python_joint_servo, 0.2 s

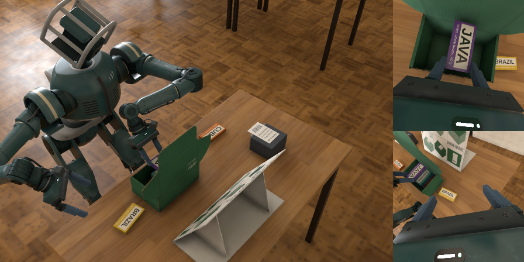R joints 66 74 -33 94 -72 83 -26, 492 -365 279, 50 53 -68, 74 -67 2, 110. L joints 94 14 -90 117 -122 97 102, 430 -13 126, 60 1 -80, 1 -100 0, 56. Torso joints 259. Base. Camera 1270 -723 1331, -48 54 -70, 75 66 0
right.servo_j([1.158, 1.290, -0.569, 1.649, -1.264, 1.447, -0.462])
right.gripper.move(0.110)
left.servo_j([1.645, 0.236, -1.570, 2.039, -2.121, 1.701, 1.772])
left.gripper.move(0.056)
torso.move(0.259)
base.move(0.000, 0.000, 0.000)

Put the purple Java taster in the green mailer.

right.servo_j([1.156, 1.292, -0.569, 1.651, -1.263, 1.444, -0.463])
left.servo_j([1.609, 0.238, -1.632, 2.030, -2.181, 1.658, 1.789])
left.gripper.move(0.044)
